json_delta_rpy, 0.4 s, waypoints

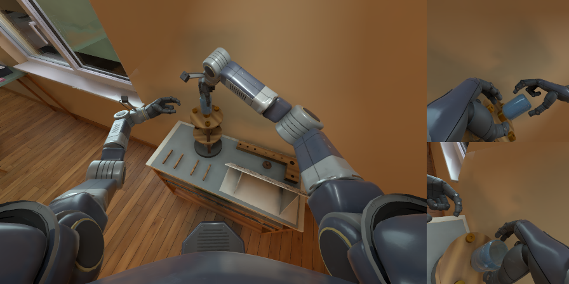R 655 26 414, 0 0 -100, 96 28 0, 70, tips 15 4 125, 24 89 126, 6 90 126, -10 40 65, -22 39 59. L 639 171 379, -21 -98 0, -98 21 0, 44, tips 14 -17 124, 24 -76 125, 6 -76 126, -10 -41 66, -21 -39 59. Base. Head -1 55. Camera 108 0 841, 57 -1 -82, -2 -100 0

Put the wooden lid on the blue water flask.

{"right": {"position": {"x": -0.6, "y": -25.1, "z": 44.0}, "rotation": {"roll": 0.0, "pitch": 0.0, "yaw": 2.2}, "thumb": {"thumb_x": 0.1, "thumb_y": -0.5, "thumb_z": 0.0}, "index": {"index_x": 0.0, "index_y": -0.4, "index_z": 0.0}, "middle": {"middle_x": -0.1, "middle_y": -0.4, "middle_z": 0.0}, "ring": {"ring_x": 0.0, "ring_y": -0.6, "ring_z": 1.1}, "little": {"little_x": 0.9, "little_y": -0.5, "little_z": 0.9}}, "left": {"position": {"x": -0.1, "y": 0.6, "z": 0.1}, "rotation": {"roll": 0.0, "pitch": 0.1, "yaw": 0.0}, "thumb": {"thumb_x": 0.1, "thumb_y": -0.1, "thumb_z": 0.0}, "index": {"index_x": 0.0, "index_y": -0.1, "index_z": 0.0}, "middle": {"middle_x": 0.0, "middle_y": -0.1, "middle_z": 0.0}, "ring": {"ring_x": 0.0, "ring_y": -0.1, "ring_z": -0.1}, "little": {"little_x": 0.4, "little_y": 0.2, "little_z": 0.0}}, "base": {"forward": -0.2, "left": -0.2, "turn_left": 0.0}, "head": {"pan": 0.1, "tilt": 0.0}}
